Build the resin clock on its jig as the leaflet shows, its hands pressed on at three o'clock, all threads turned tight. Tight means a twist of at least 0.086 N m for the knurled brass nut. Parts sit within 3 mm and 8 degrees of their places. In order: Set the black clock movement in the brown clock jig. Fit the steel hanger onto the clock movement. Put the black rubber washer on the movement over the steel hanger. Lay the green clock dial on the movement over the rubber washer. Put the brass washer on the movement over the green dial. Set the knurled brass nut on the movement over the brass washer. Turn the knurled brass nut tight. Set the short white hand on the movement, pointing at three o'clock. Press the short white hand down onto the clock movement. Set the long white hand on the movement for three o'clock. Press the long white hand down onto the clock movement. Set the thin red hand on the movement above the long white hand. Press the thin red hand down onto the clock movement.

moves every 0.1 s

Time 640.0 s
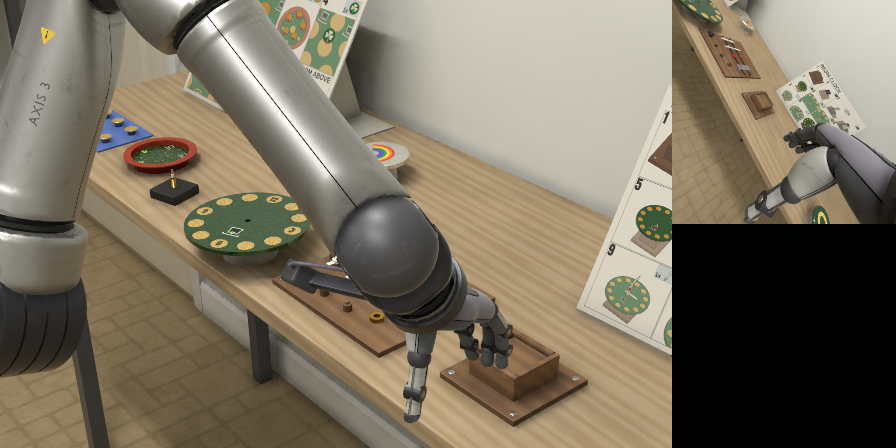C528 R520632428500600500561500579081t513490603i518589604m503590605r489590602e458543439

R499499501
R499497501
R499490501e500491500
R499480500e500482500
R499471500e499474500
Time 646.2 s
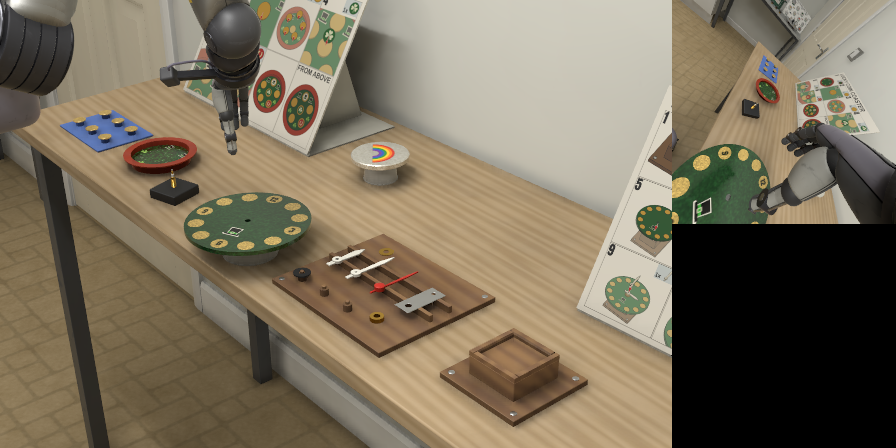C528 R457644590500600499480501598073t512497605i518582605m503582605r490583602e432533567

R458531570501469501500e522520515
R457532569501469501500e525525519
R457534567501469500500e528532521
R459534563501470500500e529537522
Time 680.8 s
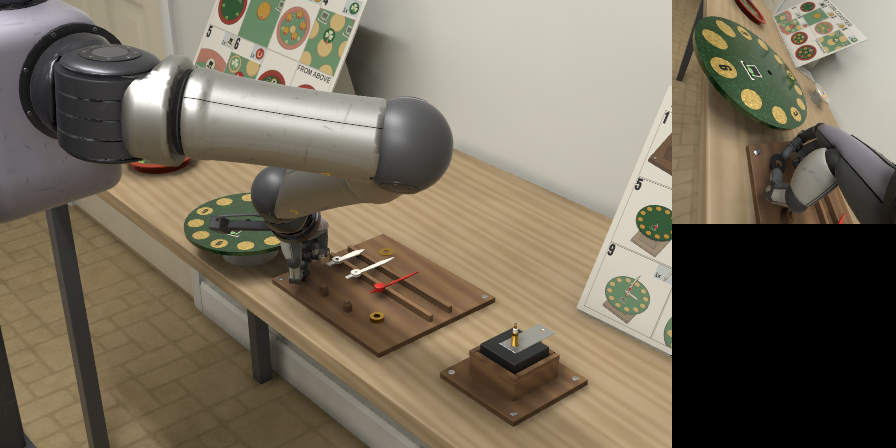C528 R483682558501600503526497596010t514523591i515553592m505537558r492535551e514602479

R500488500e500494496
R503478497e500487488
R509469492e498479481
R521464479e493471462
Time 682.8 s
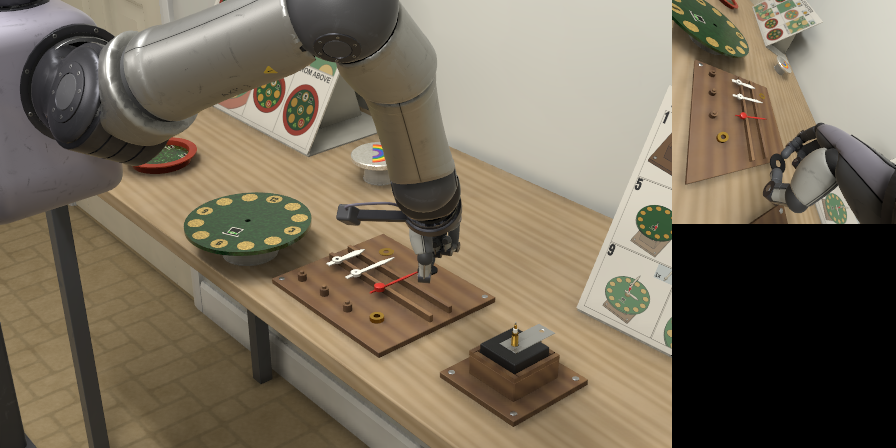C528 R525661520501600503527497596010t514523591i515553593m505537558r492535551e500557460

R547498453e509482552
R545502454
R537505460
R529507469
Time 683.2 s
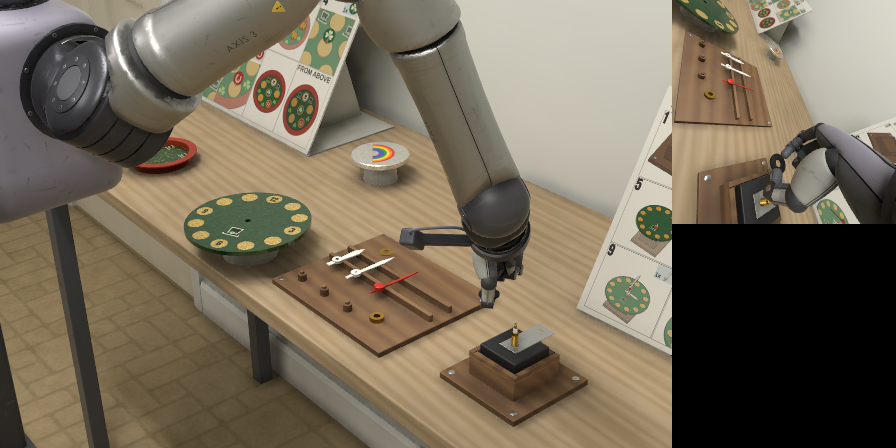C528 R541662505501600504527496596010t514523591i515553593m505537558r492535551e503554474

R518510481
R510513490
R503515496
R500514499
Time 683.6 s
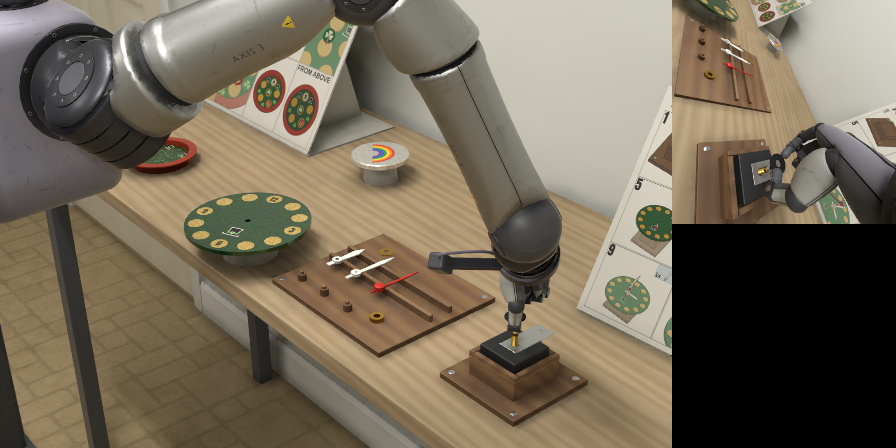C528 R546666501501600504526496596010t514523591i515553593m505537558r492535551e505559473

R499509500
R499504501
hold
hold
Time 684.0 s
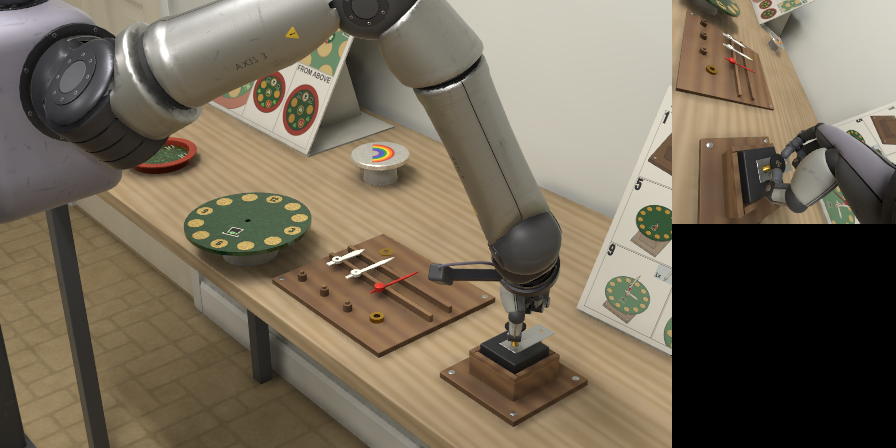C528 R546668501501600504527496596010t514523591i515553593m505537558r492535551e506561472

hold
Ri501496497
hold
hold
hold
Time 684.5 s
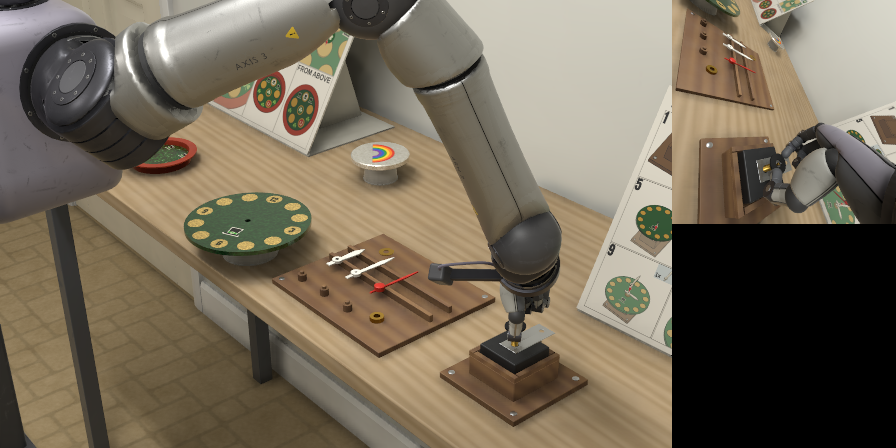C528 R546668500501600504527496596010t514523591i515553592m505537558r492535551e506561472

hold
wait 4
R499500500500500502500
R500502500500499503500
R500505500500499504500
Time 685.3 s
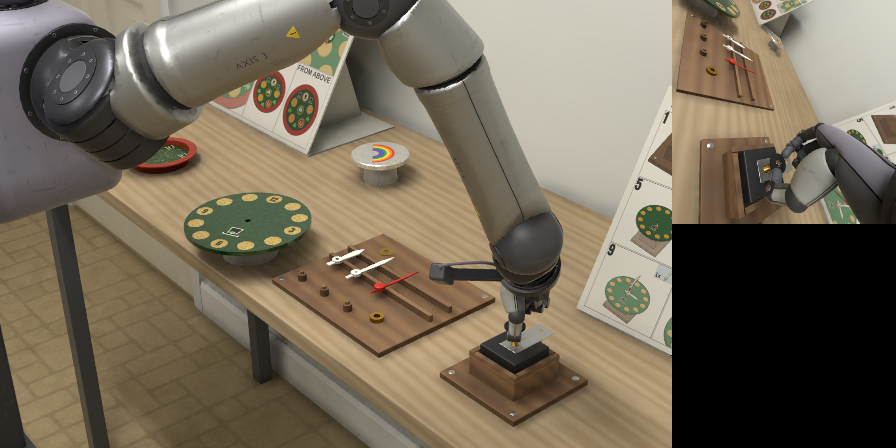C528 R546668500499600504526497596010t514523591i515553591m505537558r492535551e507561473

R500507500
R499509500
R499510500e504509503
R499510501e504509503
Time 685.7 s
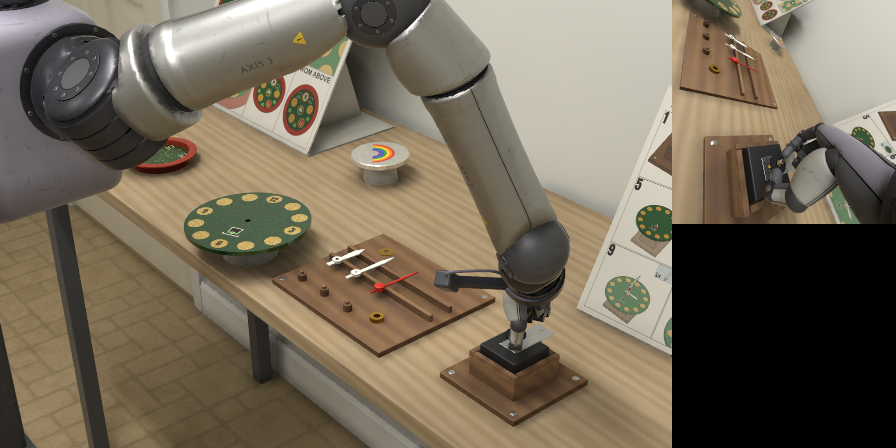C528 R546671500497600504526497597010t514523591i515553591m505537558r492535551e508564474

R499509501e504508502
Re502505500
R499503500
hold
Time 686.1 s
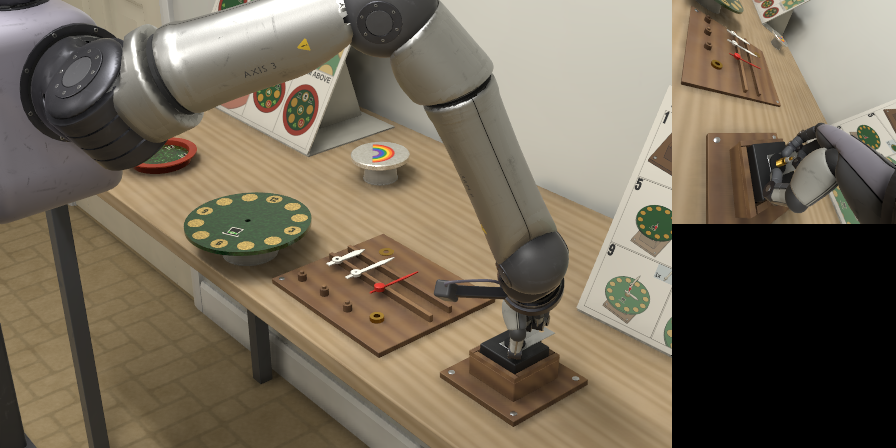C528 R546674500497600504526497597010t514523591i515553591m505537558r492535551e509566475

hold
hold
Rt500501500i500498500
Rt500500501i500499500
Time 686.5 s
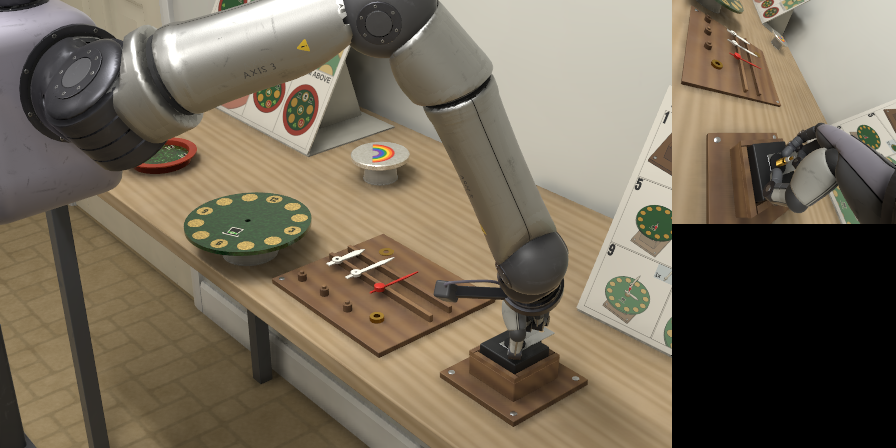C528 R546674500497600504526497597010t514523591i515553592m505537558r492535551e509566475

Rt500498500i500502500
Rt500497500i500503499
Rt500495501i500505500
Rt499495501i499504500
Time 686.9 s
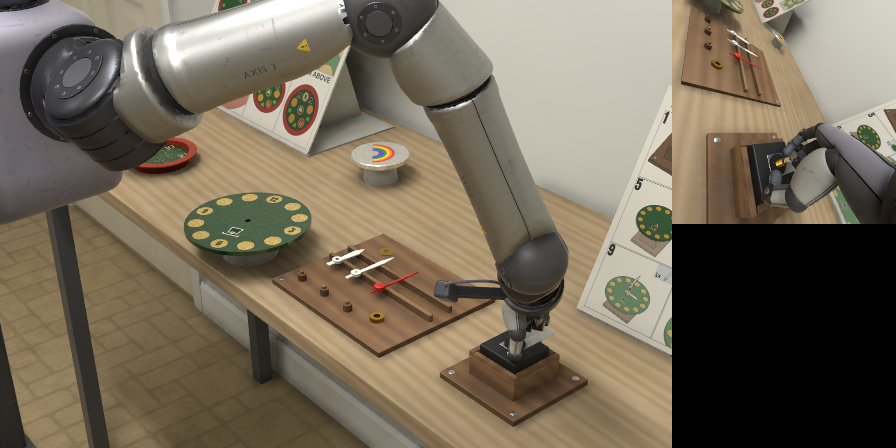C528 R546674500497600504526497597015t514520591i515557591m505537558r492535551e509566475

Rt499495500
hold
Rt500497500
hold
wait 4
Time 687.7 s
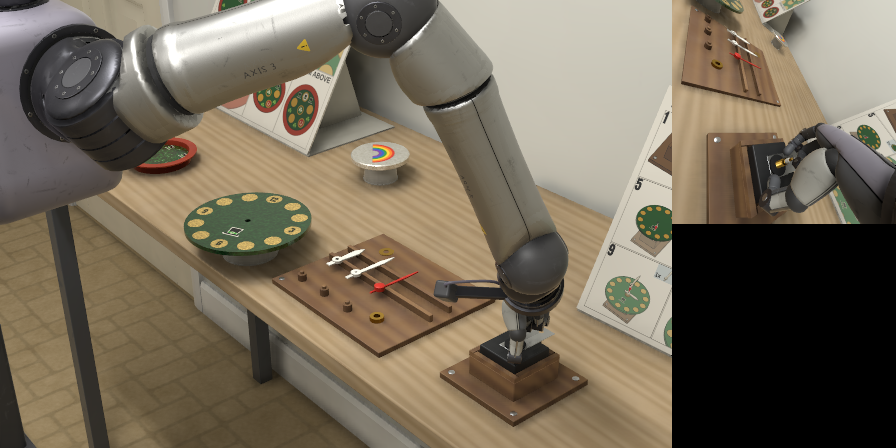C528 R546674500497600503526497597020t514516591i514559591m505537558r492535551e509566475

Rt500500501
hold
Rt500501500
hold
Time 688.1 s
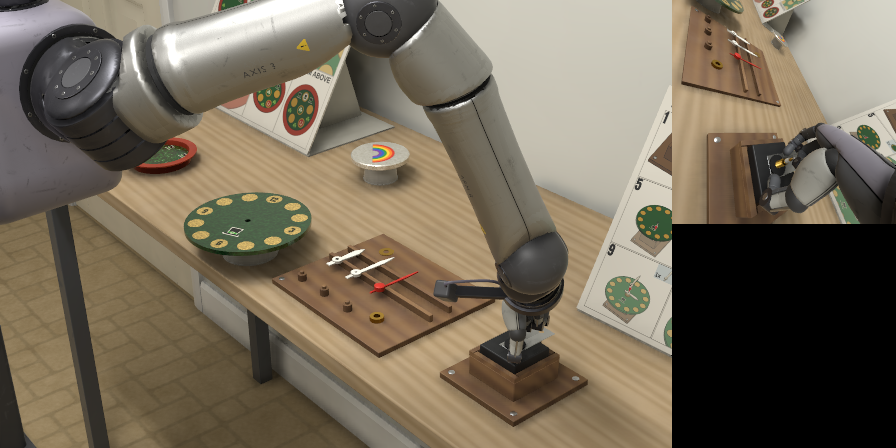C528 R546674500497600503526497597019t514517591i514559591m505537558r492535551e509566475

hold
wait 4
R499498501
R499491501
R499482501
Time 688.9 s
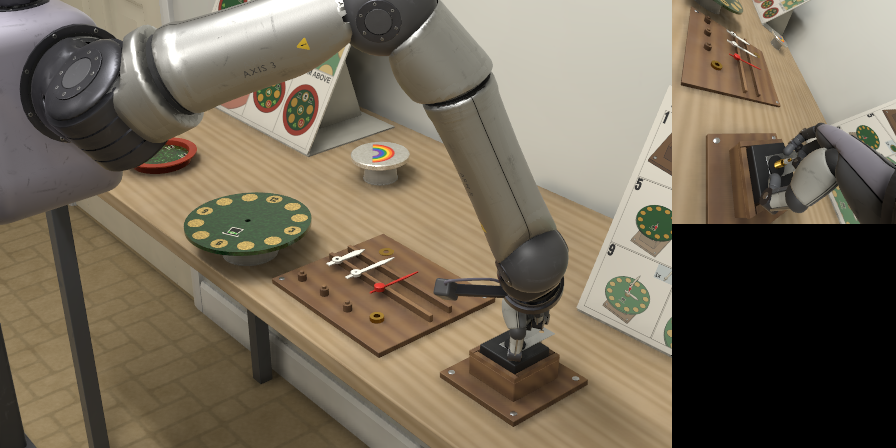C528 R546673500497600504526497597018t514517591i514559591m505537558r492535551e509566475

R499470500499500500500t500501500i500501500m500500502r500499502
R499463501498500499500m500500503r500499503
R499461501497500498500i500501500m500500504r500499503
R498465501497500497500i500501500r500500502
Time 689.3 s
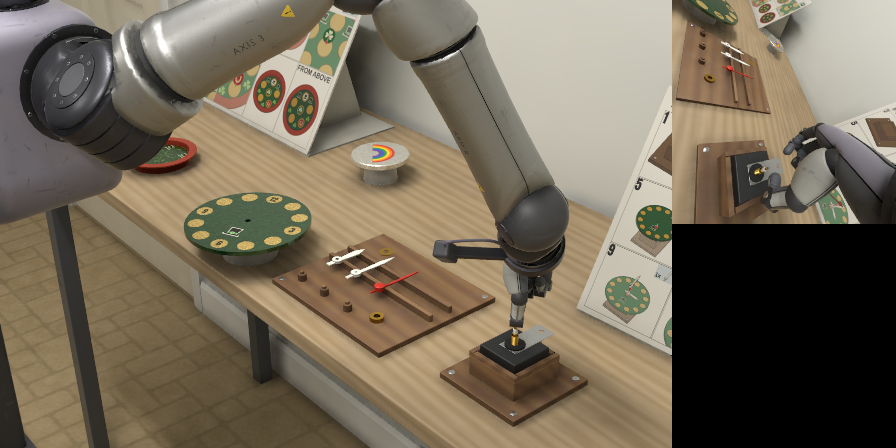C528 R546661501499600501526499597018t514518591i514560591m505537561r492534554e505557476

R499476500
Rr500500501
hold
hold
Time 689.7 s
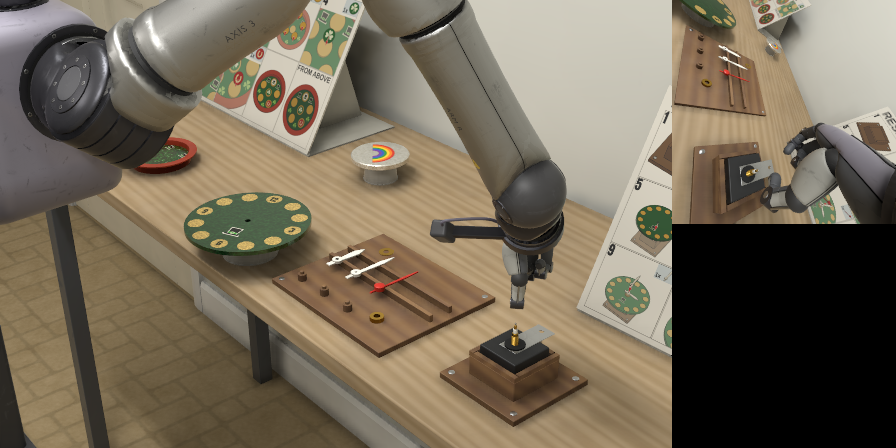C528 R546657500500600500526500597018t514518591i514560591m505537562r492534555e502552477

hold
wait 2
Rt500500501i500501502m500500501
Rt501496506i500507508m499501510
Rt501486513i501517513m499511529
